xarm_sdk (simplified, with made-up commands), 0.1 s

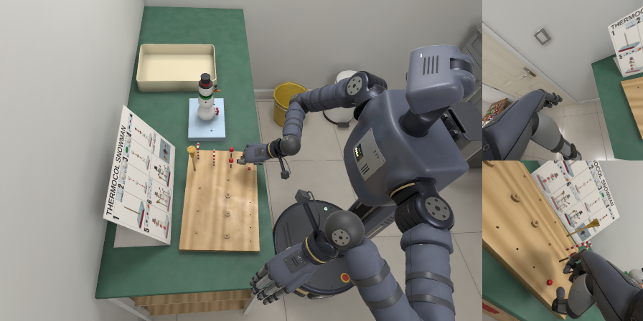R 435 -173 51, 9 -31 -95, 100 -1 10, 17, tips 17 25 106, 17 69 108, 7 44 74, -10 40 66, -22 39 60. L 463 316 349, 0 0 -100, -92 -38 0, 96, tips 15 12 123, 21 -106 124, 4 -106 125, -13 -107 122, -28 -104 102. Base. Camera 619 469 1090, -12 -53 -84, -99 11 7
right.set_servo_cartesian([435.4, -173.5, 51.4, 174.0, 17.6, 87.7])
right.set_gripper_position(147)
right.move_thumb(16.9, 24.7, 106.2)
right.move_index(17.3, 68.8, 107.8)
right.move_middle(6.7, 43.9, 73.8)
right.move_ring(-9.8, 40.0, 65.7)
right.move_little(-21.5, 38.9, 59.9)
left.set_servo_cartesian([462.5, 316.2, 349.0, 179.8, -0.2, -67.6])
left.set_gripper_position(850)
left.move_thumb(15.1, 12.0, 123.1)
left.move_index(21.1, -105.7, 124.2)
left.move_middle(4.0, -106.2, 125.3)
left.move_ring(-12.5, -106.9, 121.5)
left.move_little(-28.1, -104.4, 102.2)
base.move(0.0, 0.0, 0.0)

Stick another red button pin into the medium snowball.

right.set_servo_cartesian([434.7, -172.6, 46.8, 173.9, 17.3, 87.7])
right.move_thumb(16.5, 24.3, 106.6)
right.move_index(17.5, 68.7, 107.7)
right.move_middle(6.7, 43.7, 73.0)
right.move_ring(-9.9, 39.9, 65.7)
right.move_little(-21.3, 38.9, 60.0)
left.set_servo_cartesian([462.1, 315.5, 349.3, 179.9, -0.2, -67.6])
